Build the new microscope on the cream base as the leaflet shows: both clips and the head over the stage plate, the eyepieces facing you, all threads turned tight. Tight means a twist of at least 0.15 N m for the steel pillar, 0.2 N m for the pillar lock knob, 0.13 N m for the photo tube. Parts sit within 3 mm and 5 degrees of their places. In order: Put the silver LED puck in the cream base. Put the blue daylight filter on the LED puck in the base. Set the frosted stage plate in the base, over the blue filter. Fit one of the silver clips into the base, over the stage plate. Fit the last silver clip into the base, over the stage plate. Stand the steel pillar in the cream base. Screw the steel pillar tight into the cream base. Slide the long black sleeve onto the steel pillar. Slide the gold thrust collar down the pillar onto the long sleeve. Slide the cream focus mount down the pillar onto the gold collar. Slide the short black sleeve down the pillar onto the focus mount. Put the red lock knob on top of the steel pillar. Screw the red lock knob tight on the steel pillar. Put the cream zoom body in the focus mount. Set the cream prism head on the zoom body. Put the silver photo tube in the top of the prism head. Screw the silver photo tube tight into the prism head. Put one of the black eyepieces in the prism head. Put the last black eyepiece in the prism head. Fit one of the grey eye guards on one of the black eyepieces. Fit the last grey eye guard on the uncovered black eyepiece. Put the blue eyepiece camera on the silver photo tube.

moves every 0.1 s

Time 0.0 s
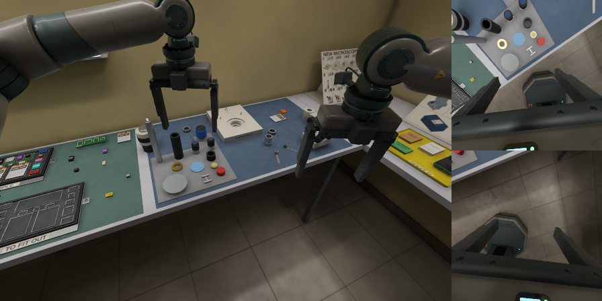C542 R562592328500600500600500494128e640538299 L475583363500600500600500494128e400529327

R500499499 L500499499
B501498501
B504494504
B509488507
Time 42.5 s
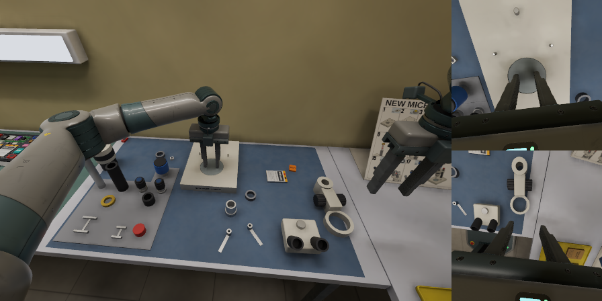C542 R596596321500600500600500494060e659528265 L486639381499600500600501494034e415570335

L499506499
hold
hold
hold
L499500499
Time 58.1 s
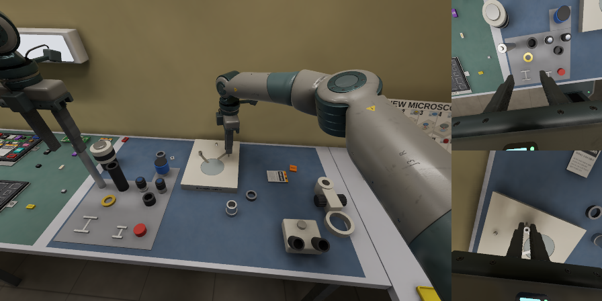C542 R503632396499600500518500402014e559546332 L400586342500600500600500494060e349547280

R503508500
R502507500
R501507499
R501507499
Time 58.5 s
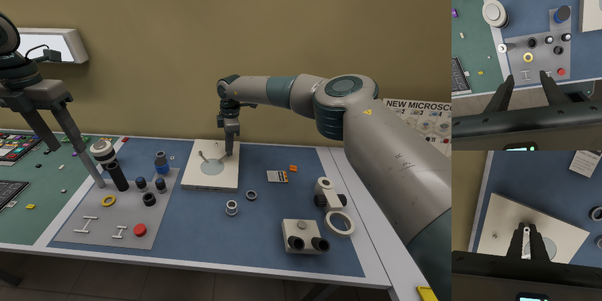C542 R503635396499600500517500401014e558548332 L400586342500600500600500494060e349547280

R501505498
hold
hold
R501500498
R501497498
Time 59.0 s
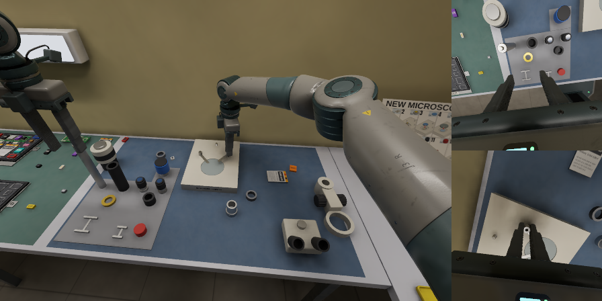C542 R503635396499600500517500401014e558549333 L400586342500600500600500494060e349547281

R500496498500504500500
R500496498499507501500
R500498498
R501500498500503501500
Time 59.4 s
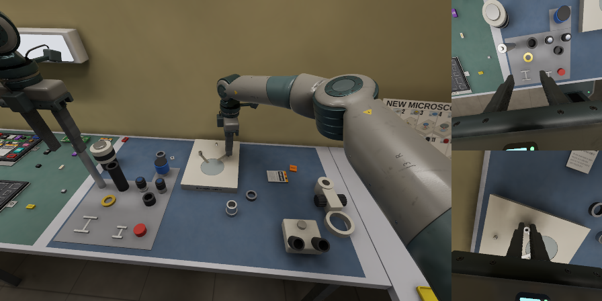C542 R503634396498600499512499401014e558548332 L400586342500600500600500494060e349547280

R501503498
R501504499
R501503499
hold
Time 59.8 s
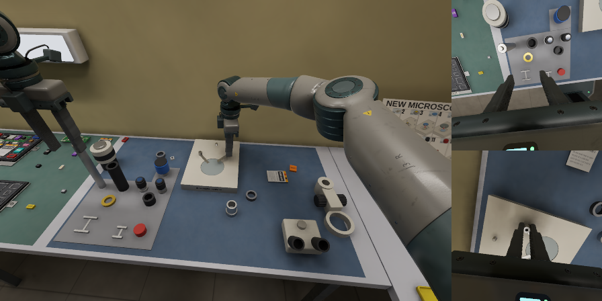C542 R503636396498600499511500401014e559549333 L400586342500600500600500494060e349547280

hold
hold
R500504499
R500507499
R500507499
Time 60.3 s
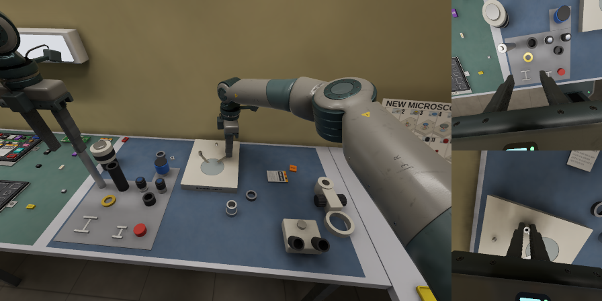C542 R503637396498600499511500401014e558550333 L400586342500600500600500494060e349547281

R501503499500500501512
hold
hold
hold
